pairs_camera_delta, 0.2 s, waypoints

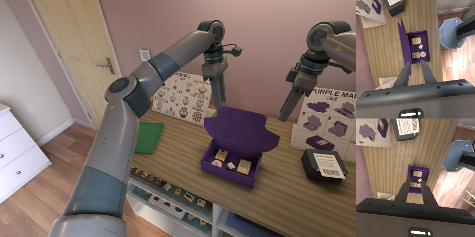R 362 -15 653, -6 74 67, -49 56 -67, 37. L 166 -65 748, 24 82 51, -49 56 -67, 36. Base. Camera 755, -10 -78 -62

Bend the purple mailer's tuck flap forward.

R: position x=+1 y=+13 z=+11 | L: position x=+6 y=-2 z=+10 | base forward=+0 left=+0 turn_left=+0.0
